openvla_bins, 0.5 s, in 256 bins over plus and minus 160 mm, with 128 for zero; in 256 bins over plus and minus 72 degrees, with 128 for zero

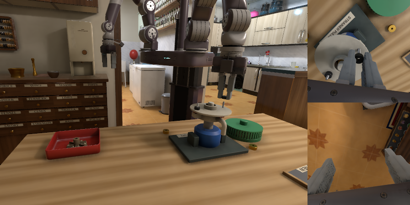R -279 -230 1063, -3 96 28, 69 22 -69, 94. L 236 -25 566, -3 96 28, 82 18 -54, 16. Base. Camera 305, 3 -96 -27

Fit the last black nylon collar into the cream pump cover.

128 128 128 128 128 128 255 127 136 131 128 128 128 1 128 128 128
